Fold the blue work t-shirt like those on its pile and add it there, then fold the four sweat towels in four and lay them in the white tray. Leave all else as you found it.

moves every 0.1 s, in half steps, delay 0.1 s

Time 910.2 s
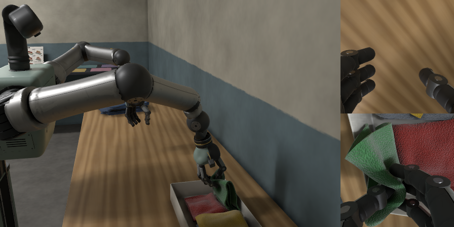C517 R542639500527596506406528481006t500488645i523500646m500512646r477499645e480541443 L467620607524597505581483444055t500537645i523465646m500464646r477464647e392542646

R472522494
R472524494
R474526493499500503500
R474524493
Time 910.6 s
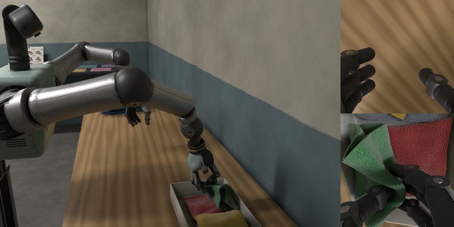C517 R536645499526597505406526480006t500488645i523500646m500512646r477499645e480543440 L467620607524597505581483444055t500537645i523465646m500464646r477464647e392542646

R478522495
R481518496501500502500e501502502
R485512495
R489508498
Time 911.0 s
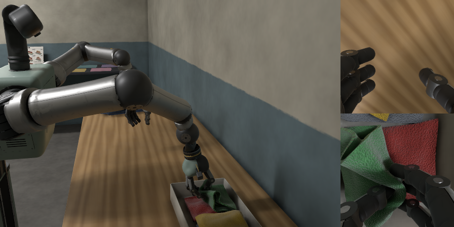C517 R532649498524597505405525480006t500488645i523500646m500512646r477500645e481544439 L467620607524597505581483444055t500537645i523465646m500464646r477464647e392542646

hold
hold
R499500498
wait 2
R494504499499500503500
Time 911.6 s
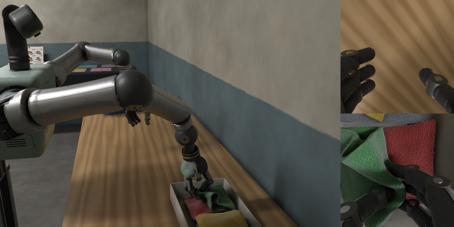C517 R531650498524597505405525480006t500488645i523500646m500512646r477500645e481545438 L467620607524597505581483444055t500537645i523465646m500464646r477464647e392542646

R491508497499500506500
R489508498499500506500
R488508496498500504500i500492496
R488506496498500504500t500511495i500498498m500493498r500501500
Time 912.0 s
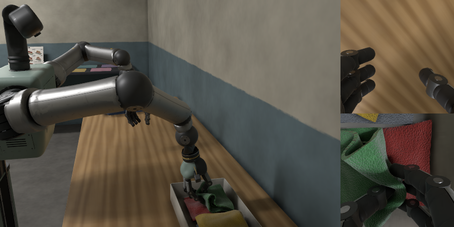C517 R529652498521598504404521481006t500488644i523500646m500512646r477500645e481545439 L467620607524597505581483444055t500537645i523465646m500464646r477464647e392542646

R488504496499500506500t500505498i500504499m500495499r500506501
R489500498t500497500i500512500m500501500r500513502
R487498499500500504500t500499501i500509501m500497500r500509502
R486496497499500506500t500496500i500511500m500500499r500511501
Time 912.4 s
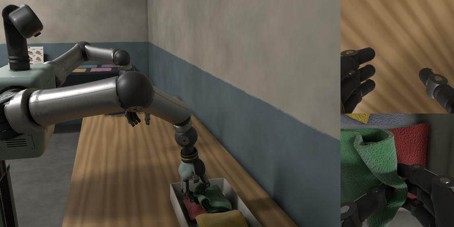C517 R527652497518598503404518480010t500487645i523508646m500514647r477508646e481546439 L467620607524597505581483444055t500537645i523465646m500464646r477464647e392542646

R488494496498500508500t500498500i500507500m500498499r500505500
R486490497498500508500t500495500i500506500m500502499r500506500
R485486495499500506500t500497500i500501500m500501499r500501500
R488480496498498504500t500494500i500503500m500505499r500504500
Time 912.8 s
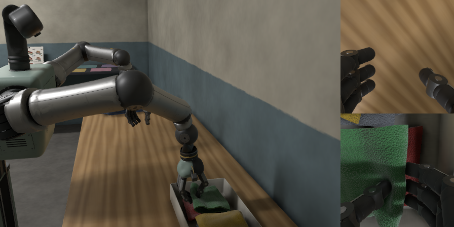C517 R524651497512599502403513480014t500483645i523516647m500515647r477515647e481545439 L467620607524597505581483444055t500537645i523465646m500464646r477464647e392542646

R491474497498500504500t500496500i500501500m500502500r500501500
R492466498499500503500t500496500i500504500m500505500r500505500
R494458499t500499500i500502500m500502500r500502500
R499448498502500499500t500497500i500505500m500505500r500505500
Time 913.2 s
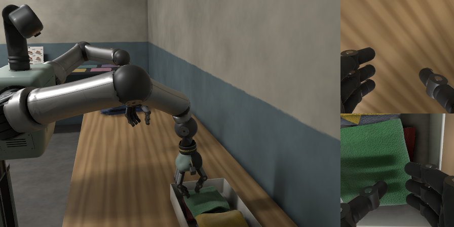C517 R522644496510599502403510480022t500478645i523519646m500519646r477519647e480541439 L467620607524597505581483444055t500537645i523465646m500464646r477464647e392542646

R501440497502500496500t500499500i500502500m500502500r500502500
R505434482501500494500t500496500i500504500m500505500r500505500
R512432466500500496500t500493500i500507500m500507500r500507500
R515438457500500496500t500490500i500510500m500510500r500510500
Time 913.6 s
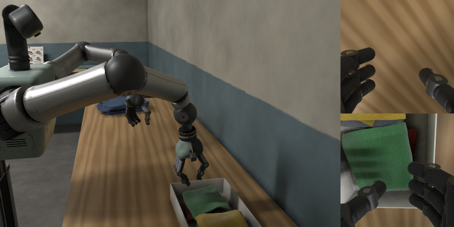C517 R524631494513599503403513480029t500476645i523523647m500523646r477523647e477535434 L467620607524597505581483444055t500537645i523465646m500464646r477464647e392542646

R514444452t500489500i500511500m500511500r500511500e477466465
R514450448501500497500t500488500i500511500m500511500r500511500
R516454444501500497500t500488500i500512500m500512500r500512500
R516460440501500497500t500487500i500512500m500512500r500512500
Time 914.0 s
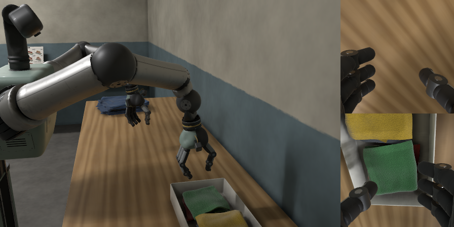C517 R527618483516599503403516480054t500464645i523535647m500535646r477535647e472528426 L467620607524597505581483444055t500537645i523465646m500464646r477464647e392542646

R516460437501500497500t500488500i500511500m500511500r500511500
R516462433501500497500
R516466430501500497500
R516472433501500497500
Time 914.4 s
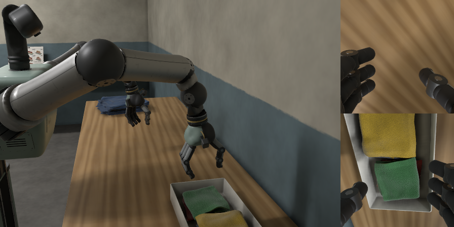C517 R531610469518598504404518480077t500452645i523547647m500547647r477547647e467525417 L467620607524597505581483444055t500537645i523465646m500464646r477464647e392542646

R515478438e480492473
R512484445501500497500e483492478
R510490453
R507494462499500498500
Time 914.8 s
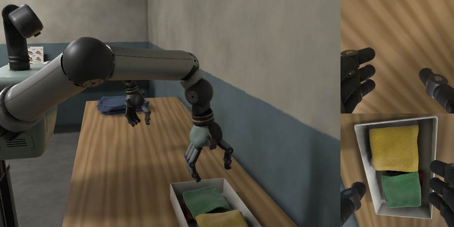C517 R535605456519598505404520480079t500451645i523548647m500548646r477548647e463524410 L467620607524597505581483444055t500537645i523465646m500464646r477464647e392542646

R506496472
R502496484
hold
hold
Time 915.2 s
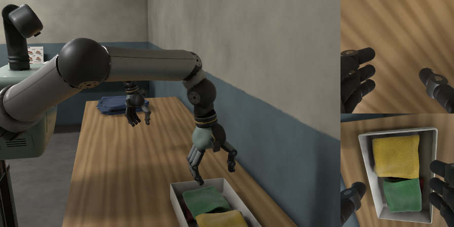C517 R536604451520598504404520480079t500451645i523548647m500548646r477548647e461524407 L467620607524597505581483444055t500537645i523465646m500464646r477464647e392542646

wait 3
R498500501
hold
R498500501
hold
hold
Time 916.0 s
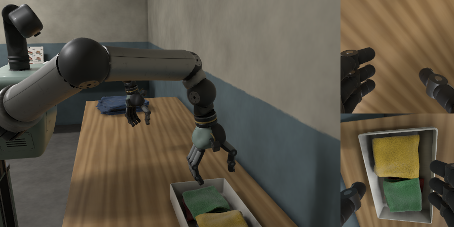C517 R536605452520598504404520480079t500451645i523548647m500548646r477548647e461524407 L467620607524597505581483444055t500537645i523465646m500464646r477464647e392542646

R487500499
R476500499
R466498498
R457500499
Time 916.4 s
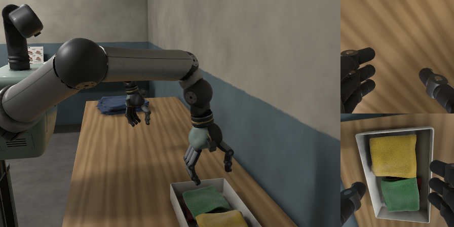C517 R533605452520598504404520480079t500451645i523548647m500548646r477548647e460524406 L467620607524597505581483444055t500537645i523465646m500464646r477464647e392542646

R445500500501500497500
R433500500
R430500498
R431498500e472500471
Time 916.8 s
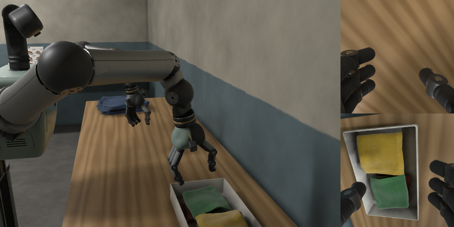C517 R520605452521598504404522480079t500451645i523548647m500548646r477548647e455525398 L467620607524597505581483444055t500537645i523465646m500464646r477464647e392542646

R431500500e471500474
R432500501
R441500500
R451500498
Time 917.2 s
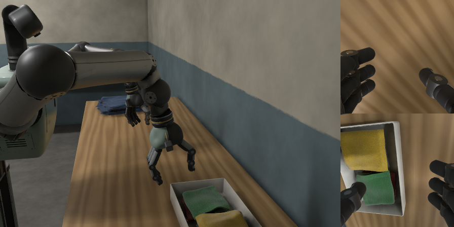C517 R506605452521598504404522480079t500451645i523548647m500548646r477548647e448526391 L467620607524597505581483444055t500537645i523465646m500464646r477464647e392542646

R464500500
R474500500500502500500
R486500500
R493500500
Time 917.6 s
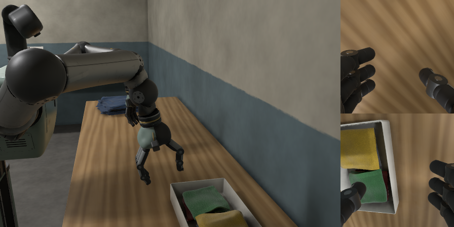C517 R499605452521598504404522481079t500451645i523548647m500548646r477548647e445527387 L467620607524597505581483444055t500537645i523465646m500464646r477464647e392542646

hold
hold
hold
hold
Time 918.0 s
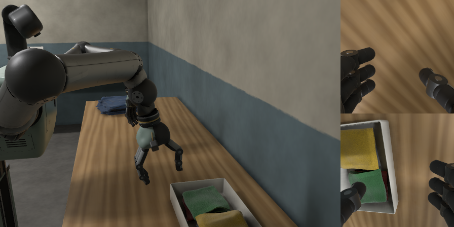C517 R499605452521598504404522481079t500451645i523548647m500548646r477548647e445527387 L467620607524597505581483444055t500537645i523465646m500464646r477464647e392542646

hold
hold
hold
hold
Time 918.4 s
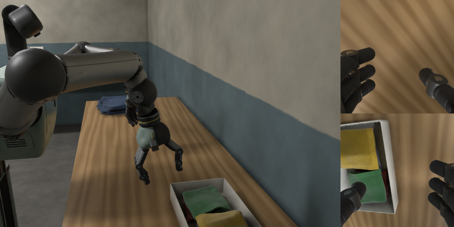C517 R499605452521598504404522481079t500451645i523548647m500548646r477548647e445527387 L467620607524597505581483444055t500537645i523465646m500464646r477464647e392542646

done
